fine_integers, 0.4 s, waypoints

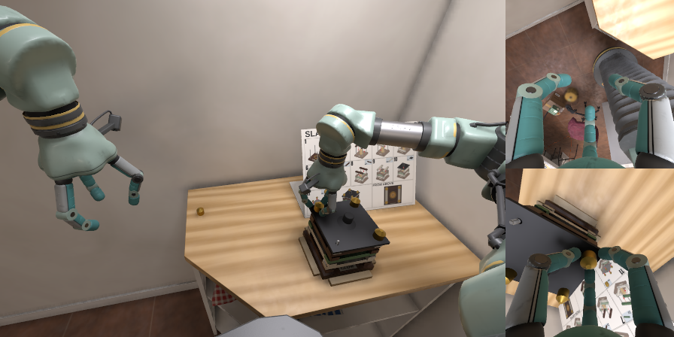R 433 -356 152, 0 0 -100, 99 -17 0, 32, tips 0 -24 146, 21 12 147, -21 12 146. L 451 108 316, 0 0 -100, 0 -100 0, 63, tips 0 40 147, 35 -20 147, -35 -20 147. Base. Camera 107 -33 605, 74 -29 -61, -36 -93 0
43305,-35572,15188,-24025,-20223,15,3151,0,-2383,14636,2057,1154,14657,-2056,1207,14626,45104,10816,31586,-31406,-23,27,6345,0,3989,14681,3451,-1951,14691,-3450,-1952,14691,0,0,0

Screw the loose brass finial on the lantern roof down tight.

43272,-35599,15229,-24062,-20180,23,1692,0,-1683,14636,1656,954,14657,-1256,707,14626,45071,10784,31602,-31420,-13,12,6365,0,4070,14692,3485,-1962,14697,-3485,-1962,14697,7,34,5
